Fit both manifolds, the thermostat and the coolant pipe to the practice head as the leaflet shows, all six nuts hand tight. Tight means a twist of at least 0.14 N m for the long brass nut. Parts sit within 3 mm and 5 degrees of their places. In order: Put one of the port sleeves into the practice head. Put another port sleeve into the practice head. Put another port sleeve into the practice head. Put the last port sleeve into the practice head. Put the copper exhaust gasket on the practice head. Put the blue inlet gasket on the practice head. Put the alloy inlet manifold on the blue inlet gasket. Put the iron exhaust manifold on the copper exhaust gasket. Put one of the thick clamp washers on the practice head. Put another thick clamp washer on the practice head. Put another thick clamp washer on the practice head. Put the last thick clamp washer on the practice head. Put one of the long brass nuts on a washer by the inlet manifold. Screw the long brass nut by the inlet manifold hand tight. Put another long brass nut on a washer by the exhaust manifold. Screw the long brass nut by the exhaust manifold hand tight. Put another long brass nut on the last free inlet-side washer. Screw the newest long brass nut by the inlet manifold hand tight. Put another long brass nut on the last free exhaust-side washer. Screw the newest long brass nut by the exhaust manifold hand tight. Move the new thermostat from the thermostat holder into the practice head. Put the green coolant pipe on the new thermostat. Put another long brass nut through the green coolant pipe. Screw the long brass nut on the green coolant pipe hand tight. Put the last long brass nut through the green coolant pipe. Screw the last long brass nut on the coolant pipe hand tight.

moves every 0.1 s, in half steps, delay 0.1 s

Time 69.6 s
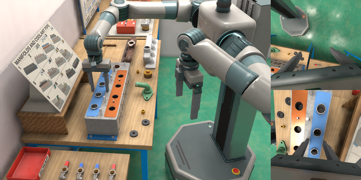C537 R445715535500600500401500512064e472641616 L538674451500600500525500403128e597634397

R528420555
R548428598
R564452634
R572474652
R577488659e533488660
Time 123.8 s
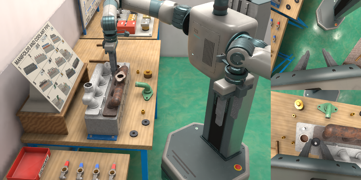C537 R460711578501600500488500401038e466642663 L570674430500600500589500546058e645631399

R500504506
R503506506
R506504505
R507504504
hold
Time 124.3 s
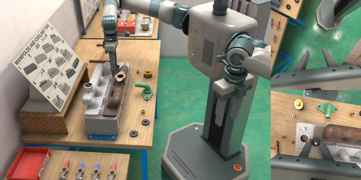C537 R460711579500600499488499401038e466642664 L569674430500600500589500546058e645631399

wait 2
R504506501
hold
R507504501
R508504500
R510504498
R508506497
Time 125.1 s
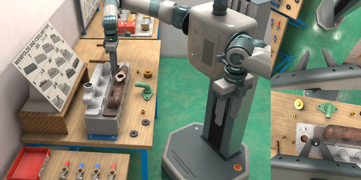C537 R461711579499600500488500401038e466642664 L569674430500600500589500546058e645631399

R510504495
R511504494
R512504492500500497500
R511504494
R503498500500500500500
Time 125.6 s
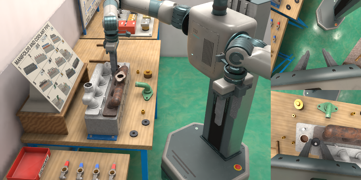C537 R461711579499600500488500401038e465642663 L569674430500600500589500546058e645631399

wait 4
R501498501500500500500
hold
hold
hold
R501498501500500500515
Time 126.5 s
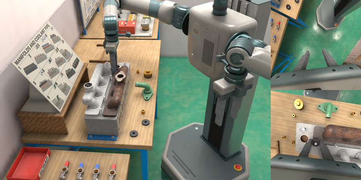C537 R461711578498600501488500401038e465642663 L569674430500600500589500546058e645631399

R501498501500500500512
hold
hold
R501496501
R503470508499504499500
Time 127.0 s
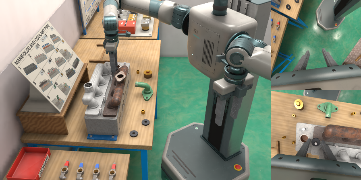C537 R461710579498600501488500401050e465642663 L569674430500600500589500546058e645631399

R505442521499510499500
R510432558497532497500
R514442594497556497500
R515460611500578497500
R515472608500588497500
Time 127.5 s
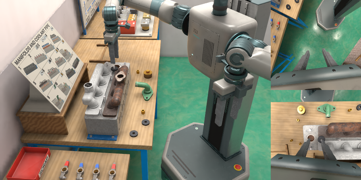C537 R462700588500600499468499405050e471640671 L569674430500600500589500546058e645631399

R513478599501594499500
R511480592501596499500
R513482590501596499500
R511482589500596500500
R510482590501594501500
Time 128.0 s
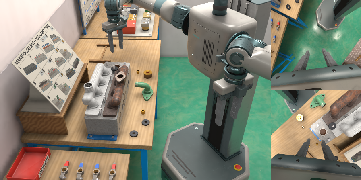C537 R464696608500600499416500446050e487644687 L569674430500600500589500546058e645631399

R507484590503594500500
R501486591501596499500
R494488589501596499512
R481490586501596499500e552524529 Le497498500
R468494579503594500500
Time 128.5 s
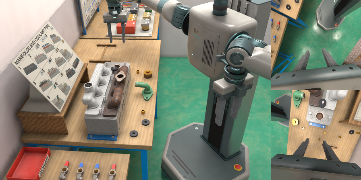C537 R464693627500600499401501512062e502649698 L569674430500600500589500546058e645631399

R449500565501594501500
R434508548501596501500
R425514529500596500500
R420520511501596501500
R418522495501594501500
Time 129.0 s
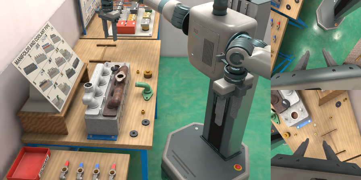C537 R452694638501600499431502572062e506651700 L569674430500600500589500546058e644631399

R417524484501594501500
R418524477501594501500
R421524471501596501500
R422524470501596501500
R422524467501596501500e441484455
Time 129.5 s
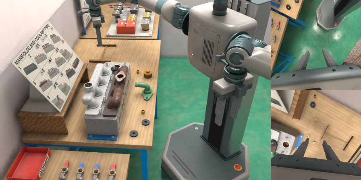C537 R435700634501600499492501600062e495648694 L569674430500600500589500546058e644631399

R421524468501596501500e443482453
R421524465500596503500
R422524467500596503500
R422522467501594501500
R422524467501594501500
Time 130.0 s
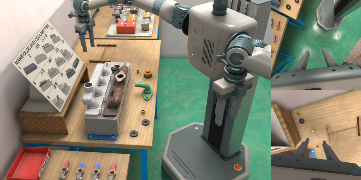C537 R418705627501600499557500582062e483645684 L569674430500600500589500546058e645631399

R421524468501596501500
R421524468501596501500e448490439
R421526468501596501500
R412534463500594503500
R406550460501590501500
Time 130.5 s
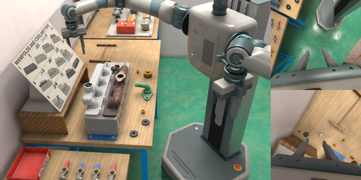C537 R402711620501600499596499528062e471644672 L569674430500600500589500546058e645631399

R421582465501572501500
R445612477501548501500
R474612490
R491592498500510503500
R499556501
